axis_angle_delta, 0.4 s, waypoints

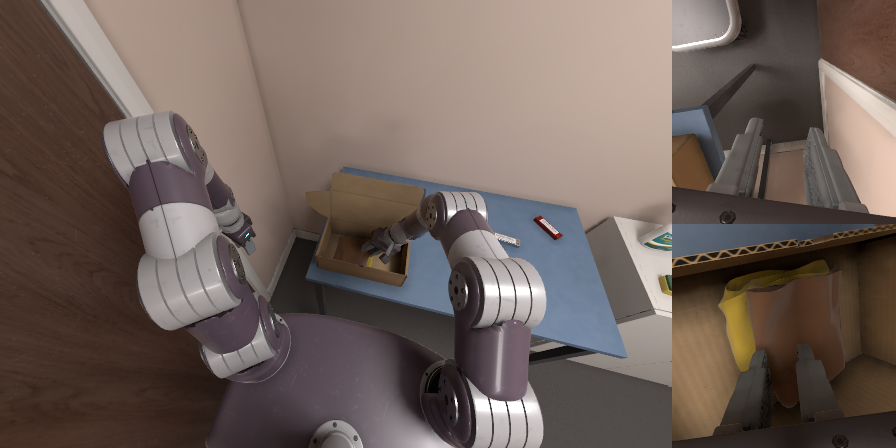R 470 13 863, 0 51 -86, 1 86 51, 24. L 316 376 1001, 1 0 -100, 34 94 0, 37. Base. Camera 13 19 1676, 55 14 -82, 24 -97 0

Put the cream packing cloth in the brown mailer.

right position: -1.0 -1.0 5.8; rotation: -1.00 0.01 0.00 12.4; gripper: 2.8
left position: 0.0 0.0 0.0
